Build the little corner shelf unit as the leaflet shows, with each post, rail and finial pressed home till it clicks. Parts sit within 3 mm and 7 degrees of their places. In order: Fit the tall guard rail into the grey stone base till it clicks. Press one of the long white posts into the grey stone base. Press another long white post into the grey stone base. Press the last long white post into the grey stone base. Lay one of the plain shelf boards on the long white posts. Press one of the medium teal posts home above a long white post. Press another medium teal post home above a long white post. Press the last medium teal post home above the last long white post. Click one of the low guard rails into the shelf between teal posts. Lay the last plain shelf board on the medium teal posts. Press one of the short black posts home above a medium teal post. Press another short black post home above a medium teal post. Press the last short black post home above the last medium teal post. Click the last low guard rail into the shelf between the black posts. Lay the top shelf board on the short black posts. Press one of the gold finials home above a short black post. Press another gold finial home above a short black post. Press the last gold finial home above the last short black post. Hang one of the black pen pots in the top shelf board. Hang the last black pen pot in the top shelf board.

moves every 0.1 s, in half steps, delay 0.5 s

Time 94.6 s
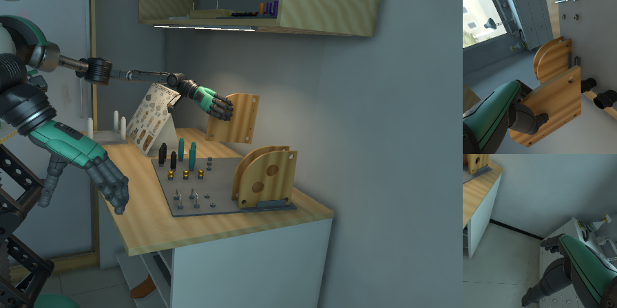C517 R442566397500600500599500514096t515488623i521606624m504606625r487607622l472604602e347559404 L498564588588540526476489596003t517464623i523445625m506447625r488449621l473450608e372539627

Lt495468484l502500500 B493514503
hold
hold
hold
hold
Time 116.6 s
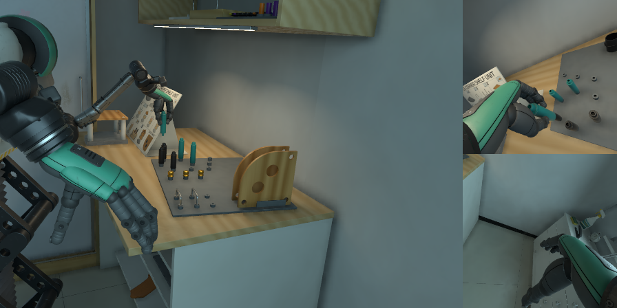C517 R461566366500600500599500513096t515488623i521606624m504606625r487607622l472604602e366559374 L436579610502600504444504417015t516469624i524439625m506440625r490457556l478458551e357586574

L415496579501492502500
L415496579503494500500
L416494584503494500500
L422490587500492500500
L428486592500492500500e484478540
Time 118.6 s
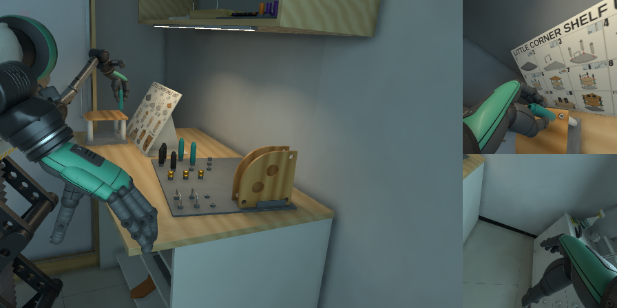C517 R461566366500600500599500513096t515488623i521606624m504606625r487607622l472604602e366559374 L380575677501600504458504409015t515470624i524439625m506440625r490457556l478458551e341575592

L503514500
L500510500
L500510500
hold
hold
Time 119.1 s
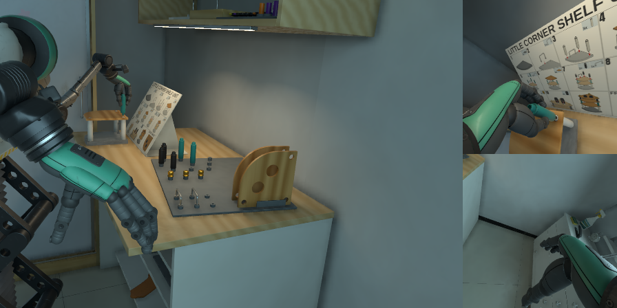C517 R461566366500600500599500513096t515488623i521606624m504606625r487607622l472604602e366559374 L384581677499600504459503409015t515470624i524439625m506440625r490457556l478458551e341577590

hold
L500506500t500490497i499504499m500505498r500500501
L500512500t501482495i499508498m500509497l500501501
L500516500t502475491i498512496m500512495
L500516500
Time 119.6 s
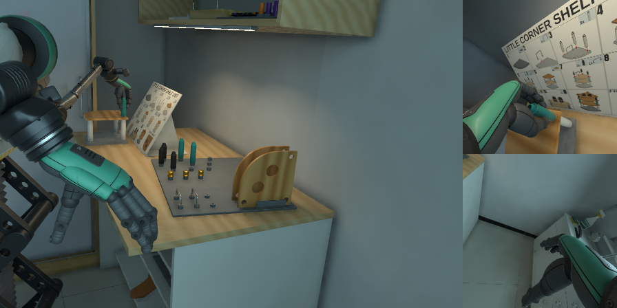C517 R461566366500600500599500513096t515488623i521606624m504606625r487607622l472604602e366559374 L384583677499600504459503409015t515470624i524439625m506440625r490457556l478458551e341577590

L500520500t503472489i498513495m499514493r500500499l500500499
L500524500t503469487i497515494m498516492
Lt504466485i497516494m498517492
L501524502m499517492
Lt505467485
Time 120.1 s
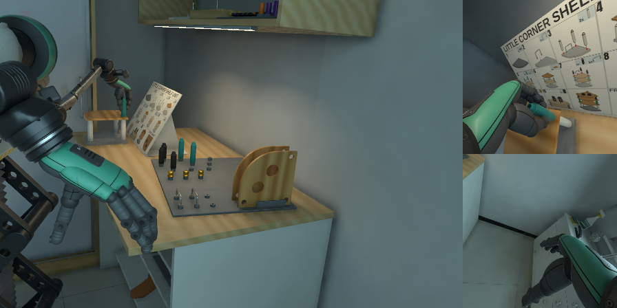C517 R461566365500600500599500513096t515488623i521606624m504606625r487607622l472604602e366559374 L384584677499600505459504409014t515469624i524440625m507440625r490457557l478459552e341578589

Li497516493
hold
L501518502
L501510502
L501502502
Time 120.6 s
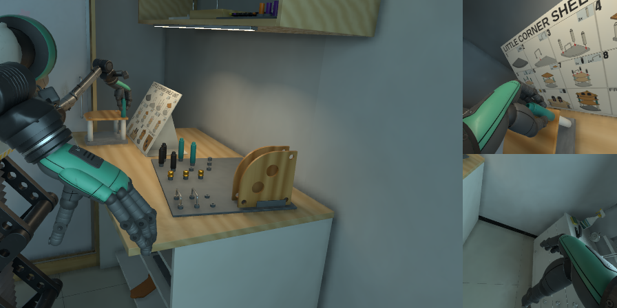C517 R460566365500600500599500513096t515488623i521606624m504606625r487607622l472604602e366559374 L383585676499600506459505409011t514467623i524440625m503441625r490457556l478459551e341578588

L501496502
L501494502
hold
Lt505471487i498515494m503515492l500499500
Lt505467485i498516494m502516492
Lm501517491
Lt503475490i498512495m500513493
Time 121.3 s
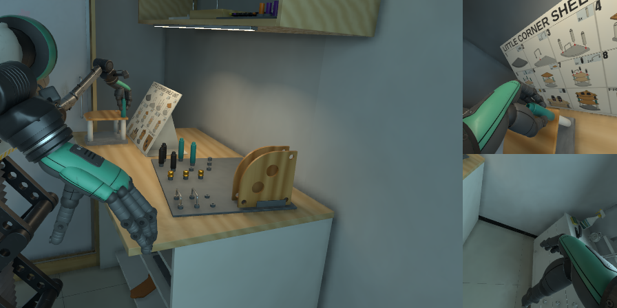C517 R461566366500600500599500513096t515488623i521606624m504606625r487607622l472604602e366559374 L384585676499600504458503409012t514467623i523440625m503441625r490457556l478459551e341578589

L503498500t501491498i499504499m502505498
L501500502t500501500i500499500m502499500
Lt500501500i500498500m501498500
Lt500501500i500498500m501498500
Lt500501500i500498500m500498500
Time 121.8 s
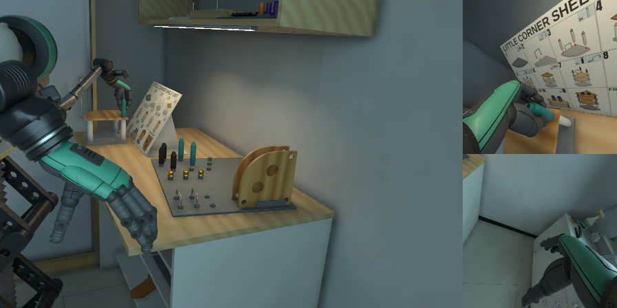C517 R461566366500600500599500513096t515488623i521606624m504606625r487607622l472604602e366559374 L383585676499600504458503409012t514467623i523440625m503441625r490457556l478458551e341578589

Lt501505500i500494500m500494500r500501502l500501501
Lt501510499i500490500m501488499r500503503l501502503
Lt501509500i500493500m501491500r500502506l501502506
Lt500504500i500496500r500501504l501501503
Lr500500503l501502503
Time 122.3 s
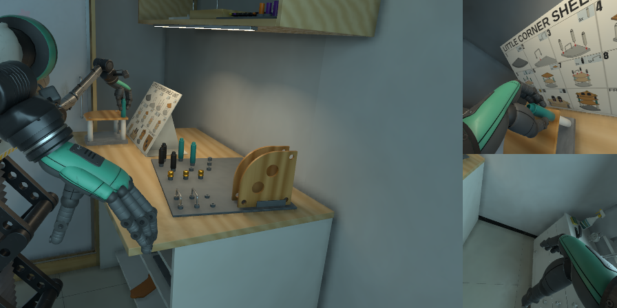C517 R461566366500600500599500513096t515488623i521606624m504606625r487607622l472604602e366559374 L384585677499600504459503409019t514471624i524437625m505438626r490457556l478458551e341578589

Lr500500502l501501503
L500488500r500500502
L499466498r500500502
L504438492r500500502l500500501
L507416481500502500500r500500502l500500501
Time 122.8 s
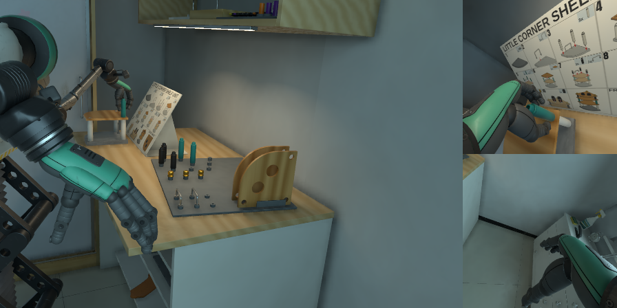C517 R461566366500600500599500513096t515488623i521606624m504606625r487607622l472604602e366559374 L384585677499600504459503409037t515479624i524428625m506427626r490460562l479461557e341578589

L518418456500508500500
L530438427500512500500
L542464407498516501500
L551480402498518501500
L562494406497520500500
L573512412497520500500
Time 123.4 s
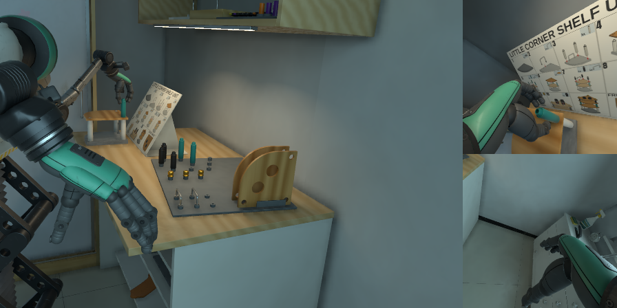C517 R461566366500600500599500513096t515488623i521606624m504606625r487607622l472604602e366559374 L385571674499600505458504409036t515479624i524428625m506427626r490460565l479461559e342574593

L579524420497520500500
L583534427497518500500
L585538433497518500500e510512481
L586540435497520500500
L586540435497520497500
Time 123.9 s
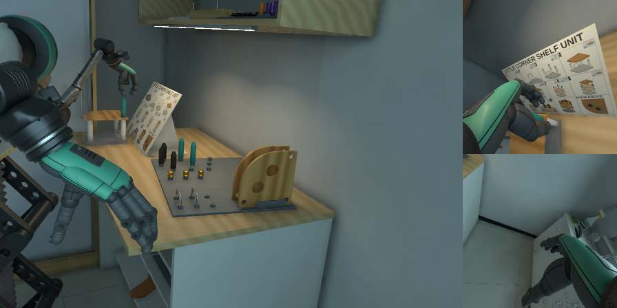C517 R461566366500600500599500513096t515488623i521606624m504606625r487607622l472604602e366559374 L397564652500600505445504416036t515479624i524428625m506427626r490460566l479461560e345578589

L585540433497520497500
L585538433499518498500
L585538436499518498500
L587536439499518498500
L591536444499518498500
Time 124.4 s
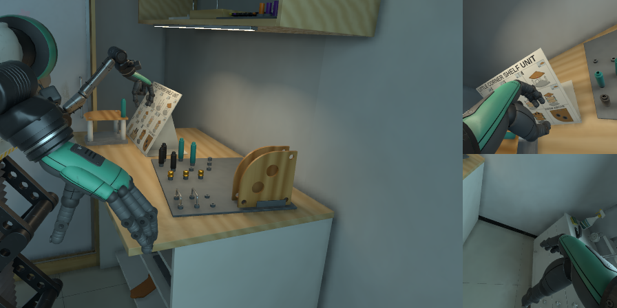C517 R461566366500600500599500513096t515488623i521606624m504606625r487607622l472604602e366559374 L418572634500600504432503427036t515479624i524428625m506427626r490460566l479461560e348581584

L597530454499518498500
L603526467499518498500
L604522477500518497500
L602518484499516496500
L582522491499512496500
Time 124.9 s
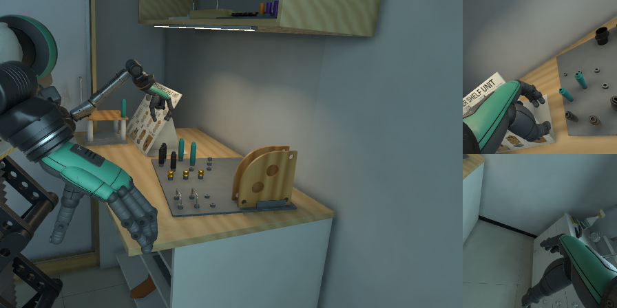C517 R461566366500600500599500513096t515488623i521606624m504606625r487607622l472604602e366559374 L440582618501600503421503438036t515479624i524428625m506427626r490460566l479461560e356582581

L550528497
L520528499
L504514502502502499500
L498504501500502500500
hold
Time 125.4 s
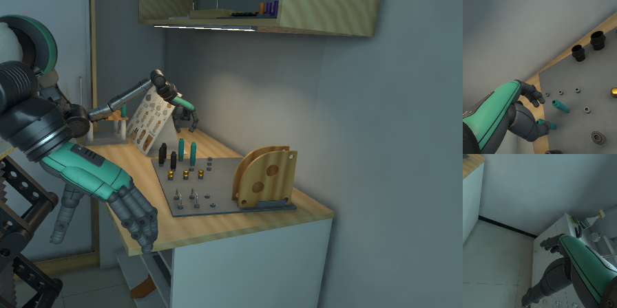C517 R461566366500600500599500513096t515488623i521606624m504606625r487607622l472604602e366559374 L466588610502600502413503451036t515479624i524428625m506427626r490460566l479461560e372578581

hold
L498520501t500498501i500502501m500502500
L498542501t500497500i500501500m500502499
L498560501t500493499i500503500m500504499r500500498l500499498
L498562501t500499500i500501500m500501500r500500501l500499500
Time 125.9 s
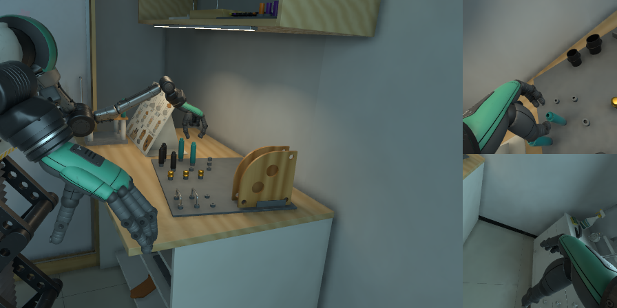C517 R461566366500600500599500513096t515488623i521606624m504606625r487607622l472604602e366559374 L471592610503600501411503454036t515479624i524428625m506427626r490460566l479461560e372578580

L500558500r500500501l500500501
L500546500500500497500i500499500
L500526500
hold
hold
